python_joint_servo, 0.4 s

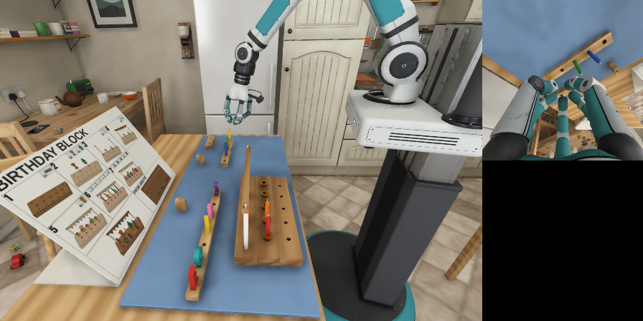R joints 4 25 115 9 28 -25, 587 -20 145, 21 6 -98, 95 22 22, 20, tips 0 -18 147, 17 -6 147, 11 15 146, -10 15 147, -17 -5 146. Torso joints 766. Base. Camera 311 825 473, 25 -83 -51, -96 -27 -2
arm.servo_j([0.074, 0.437, 2.007, 0.154, 0.496, -0.431])
arm.gripper.move(0.020)
arm.move_thumb(0.000, -0.018, 0.147)
arm.move_index(0.017, -0.006, 0.147)
arm.move_middle(0.011, 0.015, 0.146)
arm.move_ring(-0.010, 0.015, 0.147)
arm.move_little(-0.017, -0.005, 0.146)
torso.move(0.766)
base.move(0.000, 0.000, 0.000)

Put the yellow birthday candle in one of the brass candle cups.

arm.servo_j([0.142, 0.617, 1.868, 0.186, 0.455, -0.528])
arm.move_little(-0.017, -0.006, 0.147)
